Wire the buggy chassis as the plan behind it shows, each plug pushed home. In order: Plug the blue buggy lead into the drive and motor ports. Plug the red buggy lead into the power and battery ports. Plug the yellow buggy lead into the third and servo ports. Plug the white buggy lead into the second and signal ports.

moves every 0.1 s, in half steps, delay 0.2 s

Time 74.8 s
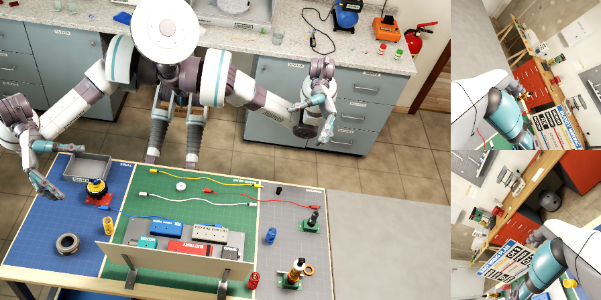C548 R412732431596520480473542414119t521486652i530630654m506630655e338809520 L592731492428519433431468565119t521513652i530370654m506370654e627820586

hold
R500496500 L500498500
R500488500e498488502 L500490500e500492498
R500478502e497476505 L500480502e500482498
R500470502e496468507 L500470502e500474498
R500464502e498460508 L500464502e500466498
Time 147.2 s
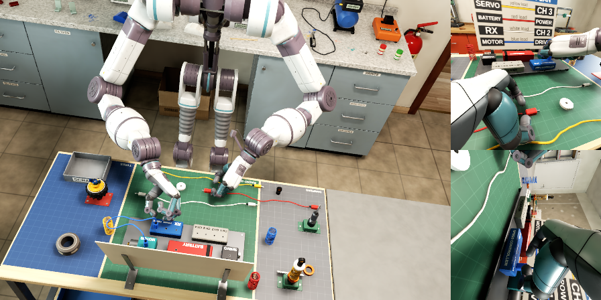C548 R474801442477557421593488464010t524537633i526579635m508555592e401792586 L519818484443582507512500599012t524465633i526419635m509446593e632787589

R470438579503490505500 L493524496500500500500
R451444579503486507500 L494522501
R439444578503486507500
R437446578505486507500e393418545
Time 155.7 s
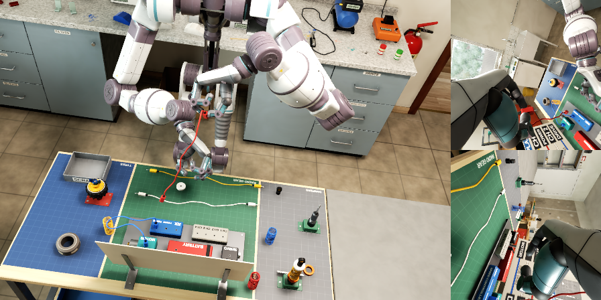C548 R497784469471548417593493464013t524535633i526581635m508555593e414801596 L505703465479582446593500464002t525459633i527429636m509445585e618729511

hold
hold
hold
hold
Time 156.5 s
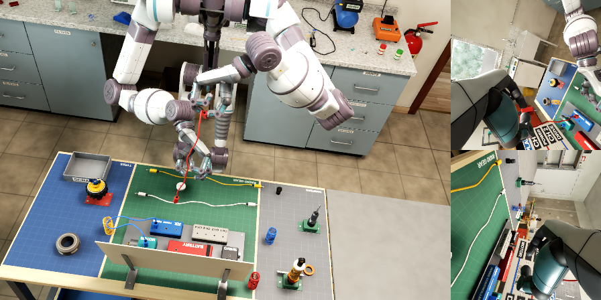C548 R497784469472548417593493464013t524535633i526581635m508555593e414801596 L505703465479582446593500464002t525459633i527429636m509445585e618729511

hold
hold
hold
hold
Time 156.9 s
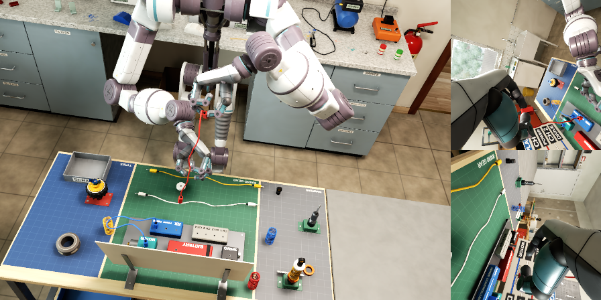C548 R497784469472548417593493464013t524535633i526581635m508555593e414801596 L505703465479582446593500464002t525459633i527429636m509445585e618729511

hold
hold
hold
hold
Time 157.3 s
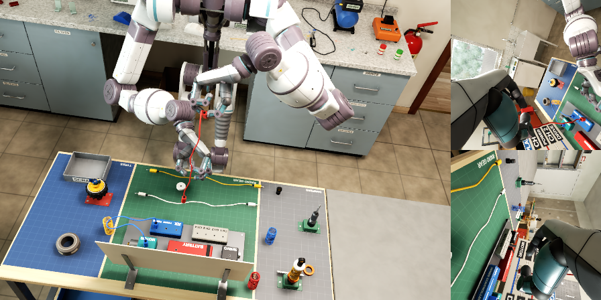C548 R497784469472548417593493464013t524535633i526581635m508555593e414801596 L505703465479582446593500464002t525459633i527429636m509445585e618729511

hold
hold
hold
hold
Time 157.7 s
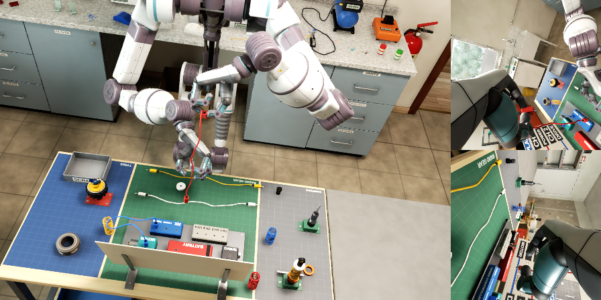C548 R497784469472548417593493464013t524535633i526581635m508555593e414801596 L505703465479582446593500464002t525459633i527429636m509445585e618729511

hold
hold
hold
hold
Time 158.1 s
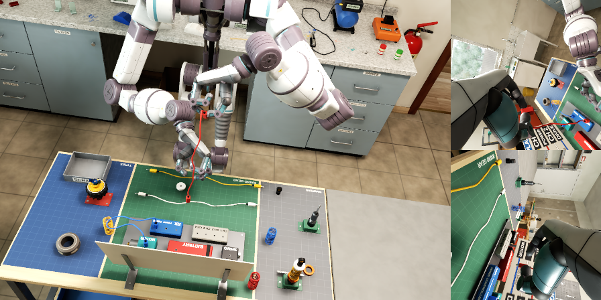C548 R497784469472548417593493464013t524535633i526581635m508555593e414801596 L505703465479582446593500464002t525459633i527429636m509445585e618729511

hold
hold
hold
hold
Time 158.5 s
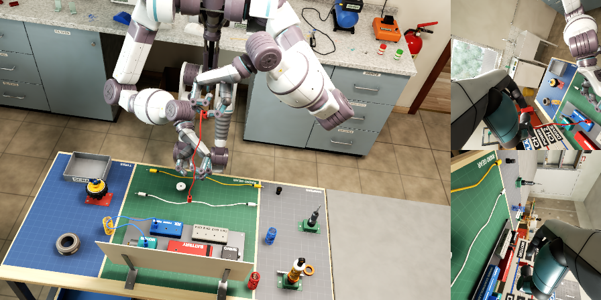C548 R497784469472548417593493464013t524535633i526581635m508555593e414801596 L505703465479582446593500464002t525459633i527429636m509445585e618729511

hold
hold
hold
hold
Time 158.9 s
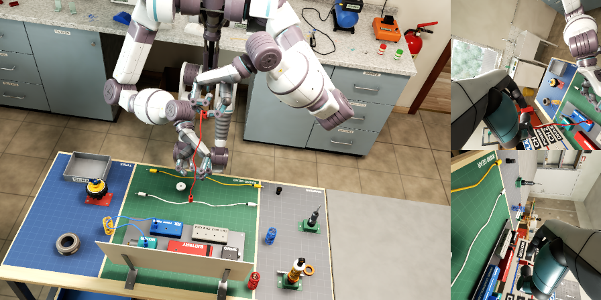C548 R497784469472548417593493464013t524535633i526581635m508555593e414801596 L505703465479582446593500464002t525459633i527429636m509445585e618729511

hold
hold
hold
hold
